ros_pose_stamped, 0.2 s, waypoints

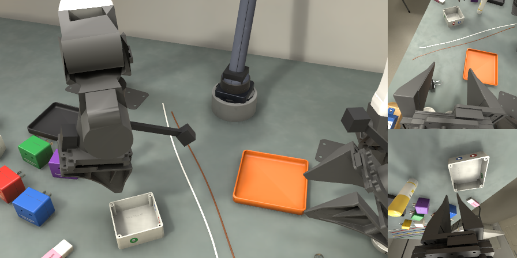R 347 -79 71, 16 -21 -96, 74 68 -3, 20. L 282 214 115, 22 -70 -68, -97 -21 -9, 75. Camera 696 216 563, -69 -31 -65, -40 91 -1
right_pose: {position: {x: 0.3465, y: -0.0793, z: 0.0708}, orientation: {x: 0.397, y: 0.908, z: -0.066, w: 0.116}}
right_gripper: {position: 0.0200}
left_pose: {position: {x: 0.2816, y: 0.2138, z: 0.1147}, orientation: {x: 0.702, y: -0.590, z: 0.336, w: 0.215}}
left_gripper: {position: 0.0750}

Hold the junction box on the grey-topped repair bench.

right_pose: {position: {x: 0.3459, y: -0.0784, z: 0.0611}, orientation: {x: 0.397, y: 0.908, z: -0.063, w: 0.118}}
right_gripper: {position: 0.0205}
